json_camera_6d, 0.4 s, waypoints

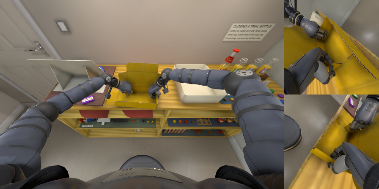R 100 25 733, 28 61 74, -96 11 27, 4, tips 15 32 123, 19 51 123, 3 52 122, -12 52 120, -27 52 109. L -113 -11 756, -1 34 94, -100 -3 0, 0, tips 16 -36 104, 20 -51 106, 7 -45 63, -10 -43 56, -22 -42 51. Base. Head 0 52. Camera 1461, 0 -63 -78
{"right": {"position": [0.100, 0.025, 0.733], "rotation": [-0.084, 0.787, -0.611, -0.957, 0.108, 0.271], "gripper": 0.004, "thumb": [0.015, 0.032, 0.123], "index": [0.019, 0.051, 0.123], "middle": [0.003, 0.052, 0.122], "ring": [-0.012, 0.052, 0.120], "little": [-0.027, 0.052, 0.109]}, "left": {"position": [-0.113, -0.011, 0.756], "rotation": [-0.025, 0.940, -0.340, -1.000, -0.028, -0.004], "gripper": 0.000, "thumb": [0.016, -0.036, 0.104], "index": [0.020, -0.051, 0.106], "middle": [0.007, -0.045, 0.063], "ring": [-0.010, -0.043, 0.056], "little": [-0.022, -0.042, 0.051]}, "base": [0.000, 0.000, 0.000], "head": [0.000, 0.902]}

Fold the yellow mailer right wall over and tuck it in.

{"right": {"position": [0.104, 0.031, 0.745], "rotation": [-0.083, 0.777, -0.624, -0.967, 0.089, 0.239], "gripper": 0.000, "thumb": [0.019, 0.069, 0.106], "index": [0.020, 0.036, 0.116], "middle": [0.004, 0.045, 0.120], "ring": [-0.012, 0.053, 0.120], "little": [-0.027, 0.052, 0.109]}, "left": {"position": [-0.114, -0.007, 0.762], "rotation": [-0.028, 0.935, -0.354, -0.999, -0.033, -0.007], "gripper": 0.000, "thumb": [0.016, -0.034, 0.105], "index": [0.019, -0.052, 0.106], "middle": [0.007, -0.045, 0.063], "ring": [-0.010, -0.044, 0.056], "little": [-0.021, -0.041, 0.051]}, "base": [0.000, 0.000, 0.000], "head": [0.002, 0.901]}
